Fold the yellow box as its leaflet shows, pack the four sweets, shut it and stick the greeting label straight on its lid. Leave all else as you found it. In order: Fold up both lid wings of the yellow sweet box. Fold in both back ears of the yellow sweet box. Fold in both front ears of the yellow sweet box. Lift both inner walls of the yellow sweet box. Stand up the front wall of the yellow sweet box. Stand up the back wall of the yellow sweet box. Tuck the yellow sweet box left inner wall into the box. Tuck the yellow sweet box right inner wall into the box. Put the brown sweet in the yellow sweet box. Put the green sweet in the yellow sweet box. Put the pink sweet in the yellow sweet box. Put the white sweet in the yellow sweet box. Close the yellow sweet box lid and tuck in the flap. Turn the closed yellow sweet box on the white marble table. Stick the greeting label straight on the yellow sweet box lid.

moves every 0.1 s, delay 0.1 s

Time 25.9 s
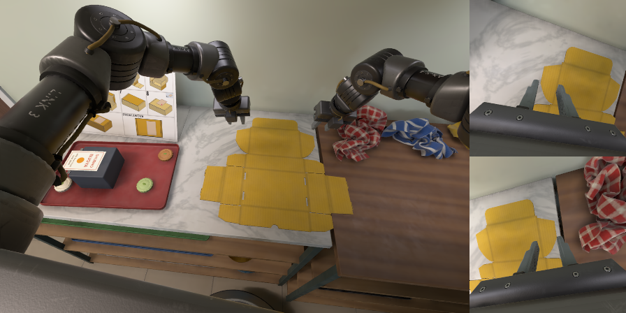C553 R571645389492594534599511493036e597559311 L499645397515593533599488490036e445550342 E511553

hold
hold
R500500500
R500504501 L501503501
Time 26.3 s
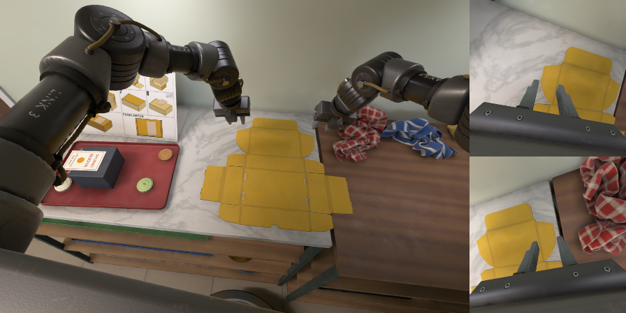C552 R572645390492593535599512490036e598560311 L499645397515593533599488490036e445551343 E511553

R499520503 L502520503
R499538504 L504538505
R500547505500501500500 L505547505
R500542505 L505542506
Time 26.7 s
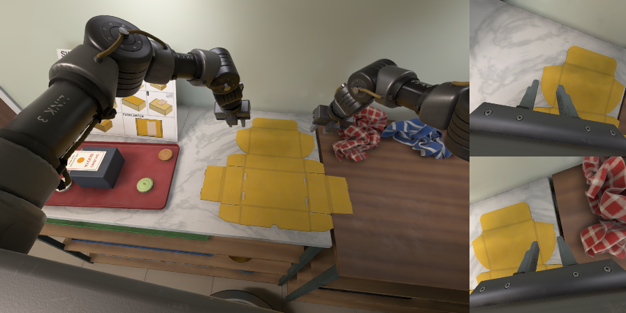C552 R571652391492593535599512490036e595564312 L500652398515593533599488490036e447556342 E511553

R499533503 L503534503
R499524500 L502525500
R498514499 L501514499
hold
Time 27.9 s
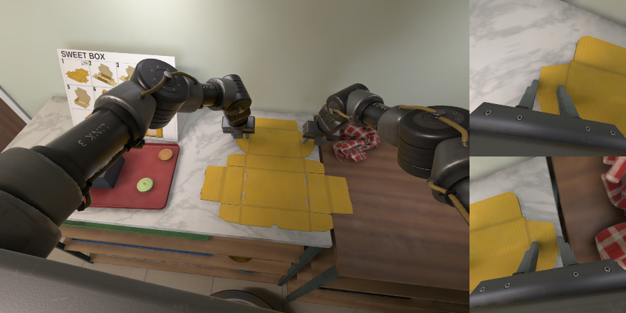C552 R569667392498594535599506489037e582575314 L503667399509594533599494490037e460570338 E511553

R491497501499499495500 L509497498501500505500
R491495501499499493500 L509495498501501507500e523504491
R490491501500499499500 L509492498500501501500e503501497
R489489501501499509500 L510489498499501490500
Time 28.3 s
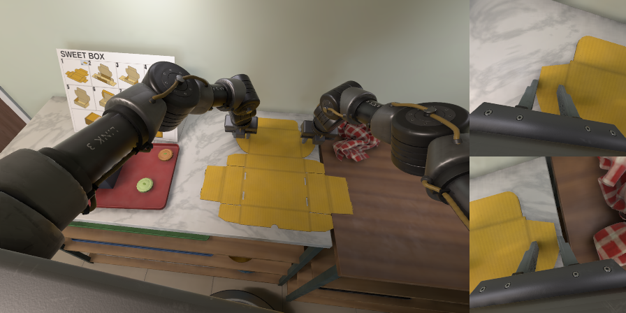C552 R569666392506594534599498489038e578574314 L504666399502594534600502491038e466570335 E511553

R488486501502499515500 L512486498499501485500
R486484501502499517500 L514483498498501483500
R483484502502499517500 L517484497498501484500
R483487502501499516500 L517486497498501485500
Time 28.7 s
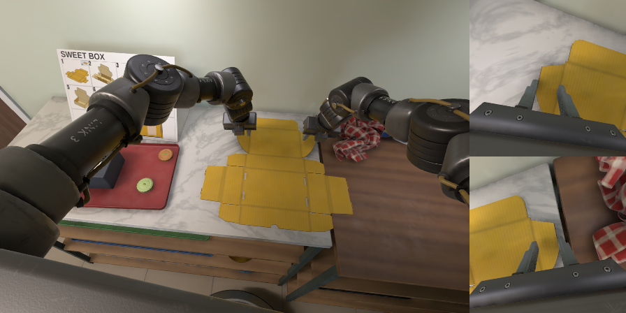C552 R568662392495593535599510489039e587571313 L505662399512593533599490491038e456568339 E511553

R497495501 L504495500
R506501500500500503500 L494501501
R511507498500500499500 L489506501500500500500
R516508498500500498500 L484508501500500502500
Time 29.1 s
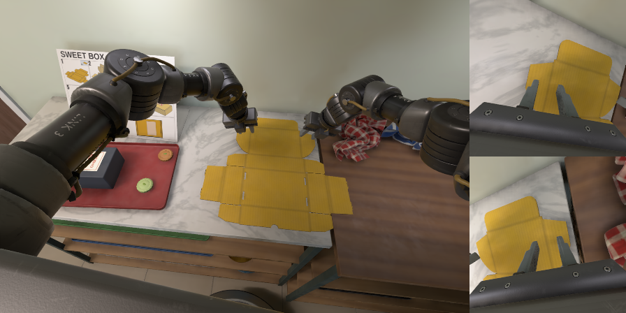C552 R564659393482592536597523490036e591571312 L508659398525592532597477490036e449567340 E511553

R521509497500500498500 L479509502
R525511497 L475511502
R515514498 L485514502
R500515500 L500515500
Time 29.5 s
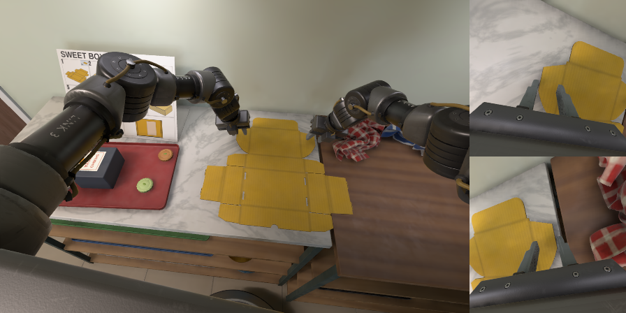C552 R572663392484592536597521490036e593573311 L500663399523592532597479490036e444568341 E511553

R485510502 L515511498
R481502502 L520502498
R481490503 L520491498
R485483502 L516482499
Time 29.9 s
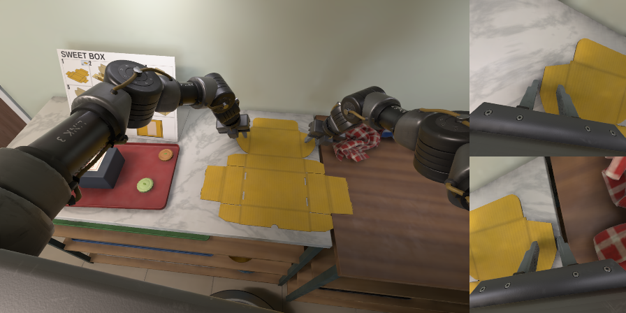C552 R569666392485592536597520490037e589576311 L503666399523592532597479490036e448572340 E511553

R479477503 L520477497
R474480502500499503500 L525479495500501497500
R467485502500499506500 L533484495499501494500
R467489503501499509500 L534489498499500491500
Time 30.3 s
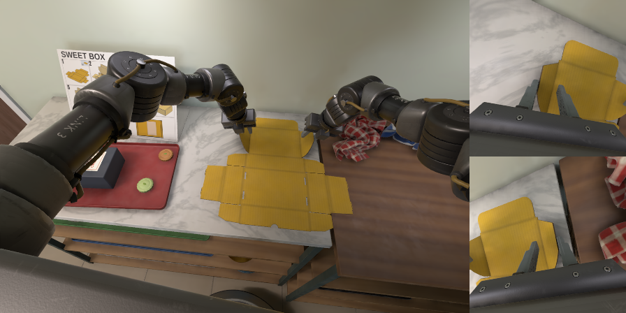C552 R564659393486592536598519489037e589571313 L508659399522592532598481490036e451567341 E511553

R466496504501499512500 L534496498499500488500
R468505504501500513500 L532505496499500487500
R476517502501500512500 L523517496499500488500
R485525501502500510500 L514525498499500490500
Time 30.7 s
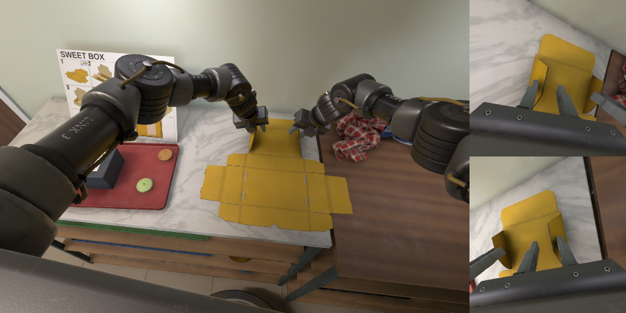C552 R552657394474589537594532490036e587573313 L520657397533589531594468491036e454569339 E511553

R494522500 L505522500
R499512500500500502500
R506493500499500497500 L495493501500500503500
R511482499499500493500 L489482502501500506500
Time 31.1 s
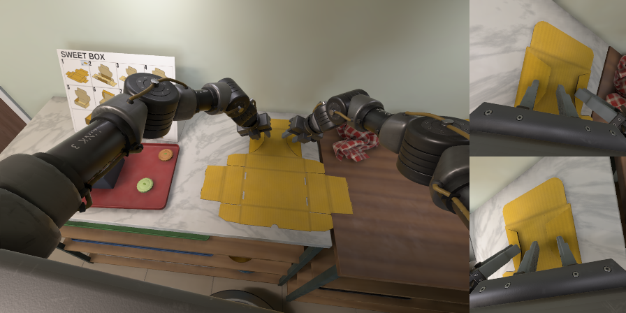C552 R548664394466586538591541491036e585579312 L524664397541586530591460491035e455576338 E511553

R522479499499500489500 L479479503501500511500
R527485497499500488500 L473486503501500512500
R521493498499500491500 L479493502501500509500
R510498499
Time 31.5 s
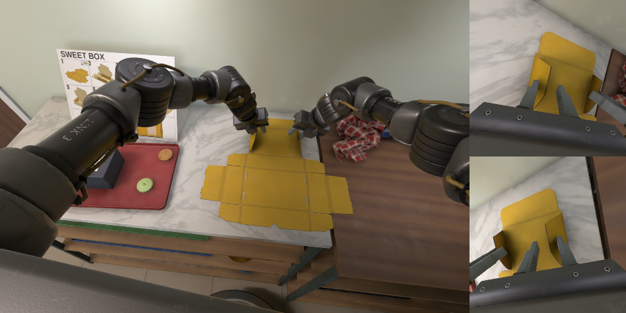C552 R555657394476590537595529490036e588572312 L518658397531590531595470490036e453569339 E511553

L498500500
R500500500
hold
hold
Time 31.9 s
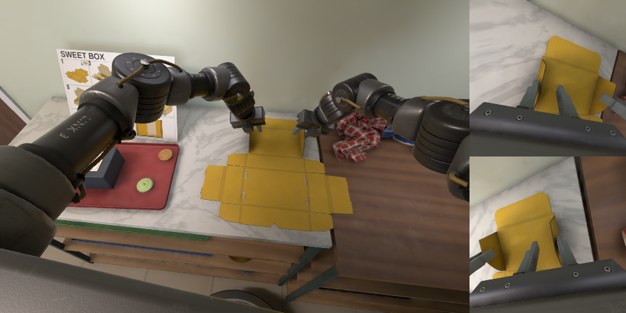C552 R557657393479591537596526490036e588571312 L515657398528591531596474490036e453568340 E511553

hold
R504493482495500496500e510486500 L493493483496501505500e499485503
R509488465490499493500 L485488467492502510500
R519493456489498492500 L474493461491503510500
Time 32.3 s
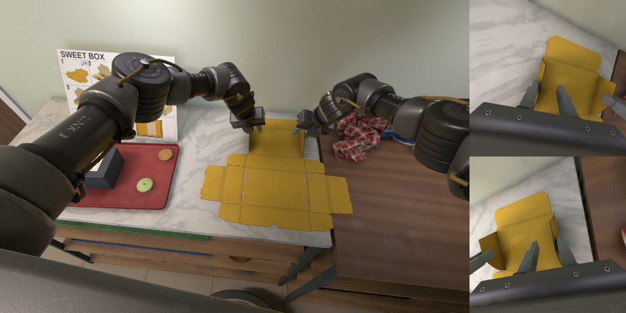C553 R557657391481592535596524489036e589570312 L515657396527592530596475490036e452566340 E511553

R527506456490498495500 L466506464491502507500
R533517459491499497500 L459517469492501505500
R533521464492499498500 L459522473493501504500
R529523469494499498500 L464523477494501504500
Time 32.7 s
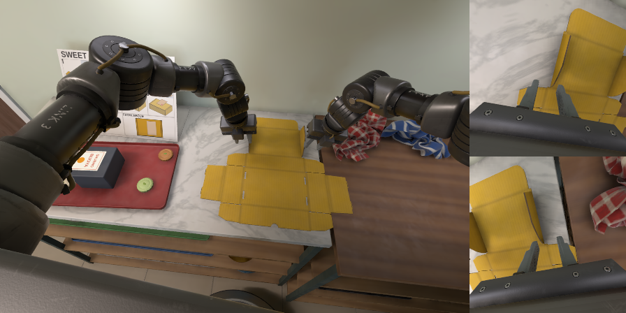C552 R566657376487597523598515489036e600566310 L503657383517597519598485490036e444562342 E511553

R523521475495499498500 L472521480495501503500
R513519484 L483519487
R505517493 L493517493
R497512499499500499500 L502511498499500501500
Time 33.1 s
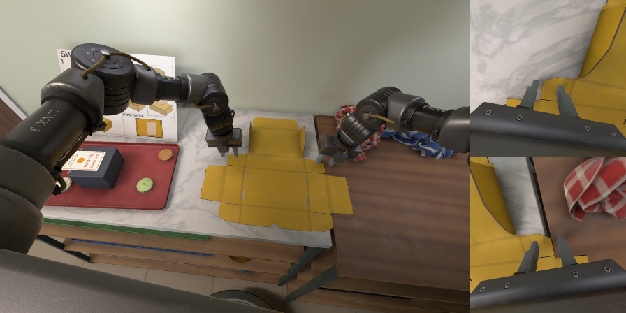C552 R576665366490598516599512489036e607569306 L492665375514598513599488489036e435565342 E511553

R492505501499500498500 L508505499500500502500
R488503501499500498500 L512503499500500503500
R486503502500500498500 L514503499
R487502502500500498500 L515503499500500501500
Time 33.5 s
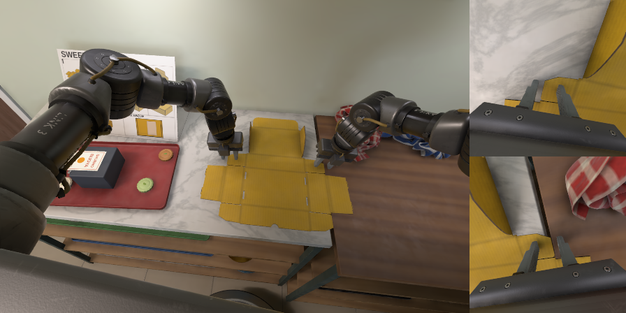C552 R574668365492599515599509489037e604571307 L493668374510599513599491490036e439567342 E511553

R487502502 L513502499500500501500
R492501502500500499500 L509501500500500501500
R492498502 L509499500
R492495502500499503500 L509495500500501496500
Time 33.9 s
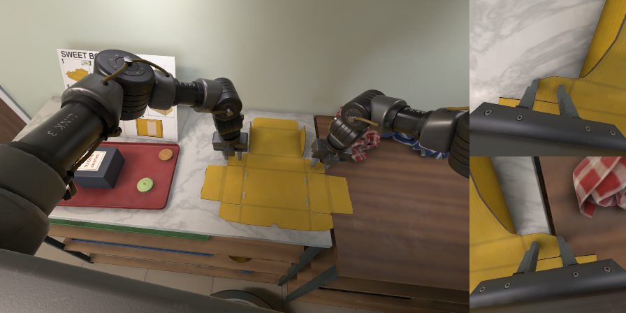C552 R572668366496599515599505488037e601571308 L496668374506599513599495490037e445567341 E511553

R492491502501499507500 L509491499500501493500
R491486502501499510500 L510486499499500490500
R489482501502500511500 L511483498499500489500
R487481501502500512500 L513481498499500488500
